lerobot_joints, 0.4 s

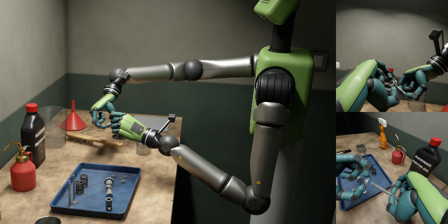R joints 80 -1 -81 46 108 -55 -2, 623 172 132, -38 32 -87, 66 75 -2, 0, tips 17 37 106, 19 54 107, 7 45 63, -10 43 56, -22 42 51. L joints -1 9 -1 118 0 -14 49, 579 206 176, 86 -44 -27, -48 -49 -73, 10, tips 18 -29 107, 18 -63 109, 6 -45 62, -10 -42 56, -22 -42 51. Camera 47 1506 686, 24 -92 -31, -96 -27 5
{"right_j1.pos": 80.2, "right_j2.pos": -0.8, "right_j3.pos": -81.2, "right_j4.pos": 45.7, "right_j5.pos": 108.0, "right_j6.pos": -54.9, "right_j7.pos": -2.5, "right_grip.pos": 0, "right_thumb_x.pos": 17.5, "right_thumb_y.pos": 37.4, "right_thumb_z.pos": 105.9, "right_index_x.pos": 18.8, "right_index_y.pos": 54.4, "right_index_z.pos": 107.4, "right_middle_x.pos": 6.5, "right_middle_y.pos": 45.4, "right_middle_z.pos": 62.7, "right_ring_x.pos": -10.4, "right_ring_y.pos": 43.3, "right_ring_z.pos": 55.7, "right_little_x.pos": -22.0, "right_little_y.pos": 41.6, "right_little_z.pos": 51.0, "left_j1.pos": -1.3, "left_j2.pos": 8.9, "left_j3.pos": -1.1, "left_j4.pos": 118.2, "left_j5.pos": 0.0, "left_j6.pos": -13.5, "left_j7.pos": 49.4, "left_grip.pos": 11, "left_thumb_x.pos": 17.7, "left_thumb_y.pos": -28.9, "left_thumb_z.pos": 107.1, "left_index_x.pos": 18.0, "left_index_y.pos": -63.2, "left_index_z.pos": 108.9, "left_middle_x.pos": 6.1, "left_middle_y.pos": -45.2, "left_middle_z.pos": 62.3, "left_ring_x.pos": -10.4, "left_ring_y.pos": -42.3, "left_ring_z.pos": 56.1, "left_little_x.pos": -21.8, "left_little_y.pos": -41.7, "left_little_z.pos": 51.3}

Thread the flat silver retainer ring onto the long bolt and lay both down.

{"right_j1.pos": 80.2, "right_j2.pos": -0.8, "right_j3.pos": -81.2, "right_j4.pos": 45.7, "right_j5.pos": 108.0, "right_j6.pos": -54.9, "right_j7.pos": -2.5, "right_grip.pos": 0, "right_thumb_x.pos": 18.4, "right_thumb_y.pos": 44.5, "right_thumb_z.pos": 101.8, "right_index_x.pos": 19.8, "right_index_y.pos": 47.2, "right_index_z.pos": 103.3, "right_middle_x.pos": 6.5, "right_middle_y.pos": 45.0, "right_middle_z.pos": 62.9, "right_ring_x.pos": -10.7, "right_ring_y.pos": 43.6, "right_ring_z.pos": 55.5, "right_little_x.pos": -21.5, "right_little_y.pos": 41.6, "right_little_z.pos": 50.9, "left_j1.pos": -0.9, "left_j2.pos": 8.7, "left_j3.pos": -1.2, "left_j4.pos": 117.7, "left_j5.pos": -0.2, "left_j6.pos": -13.4, "left_j7.pos": 49.2, "left_grip.pos": 0, "left_thumb_x.pos": 17.8, "left_thumb_y.pos": -37.0, "left_thumb_z.pos": 102.6, "left_index_x.pos": 19.8, "left_index_y.pos": -52.3, "left_index_z.pos": 103.0, "left_middle_x.pos": 6.1, "left_middle_y.pos": -44.8, "left_middle_z.pos": 62.7, "left_ring_x.pos": -10.6, "left_ring_y.pos": -42.6, "left_ring_z.pos": 55.7, "left_little_x.pos": -20.9, "left_little_y.pos": -41.2, "left_little_z.pos": 51.8}
